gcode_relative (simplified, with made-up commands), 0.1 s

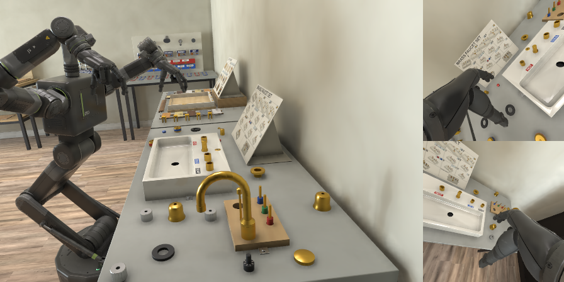R 418 -358 364, 1 0 -100, 100 0 1, 96, tips 15 -12 123, 24 105 124, 6 106 125, -10 40 66, -22 39 60. L 477 85 289, 0 0 -100, -100 0 0, 96, tips 15 12 123, 24 -105 124, 6 -106 125, -10 -40 66, -22 -39 60. Base. Camera 977 -1259 519, -22 92 -33, 97 22 -6

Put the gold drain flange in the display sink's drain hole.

T1 G91 G1 X0.0 Y0.0 Z0.0 A0.0 B0.2 C0.0 S96.0
M100 (base) 4.9 -10.8 0.3
